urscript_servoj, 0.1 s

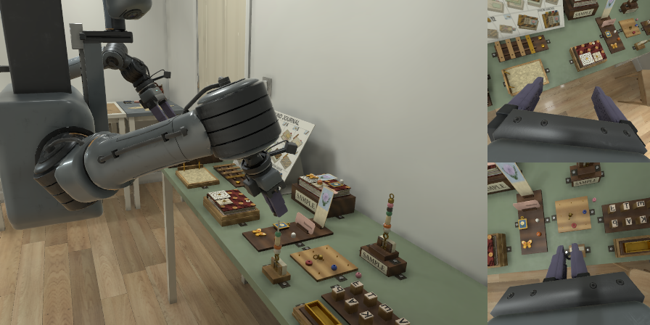R joints 125 49 -111 129 -73 -6 -15, 480 -210 173, 47 3 -88, 5 -100 -1, 14. L joints 58 110 -28 132 -66 29 -75, 369 385 279, 48 -33 -81, -50 -86 5, 94. Torso joints 379. Base. Camera 35 -955 572, 40 86 -31, 91 -42 2
servoj([2.1738, 0.8526, -1.9453, 2.2448, -1.2670, -0.1101, -0.2557]) # right
rq_move(217) # right
servoj([1.0149, 1.9209, -0.4894, 2.3113, -1.1530, 0.5058, -1.3062]) # left
rq_move(0) # left
set_torso([0.379])
set_base([0.000, 0.000, 0.0000])

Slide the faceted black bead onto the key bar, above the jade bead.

servoj([2.1786, 0.8976, -1.9495, 2.2533, -1.2747, -0.1106, -0.2929]) # right
rq_move(226) # right
servoj([1.0132, 1.9200, -0.4872, 2.3106, -1.1547, 0.5052, -1.3064]) # left
set_base([0.000, 0.000, 0.0001])
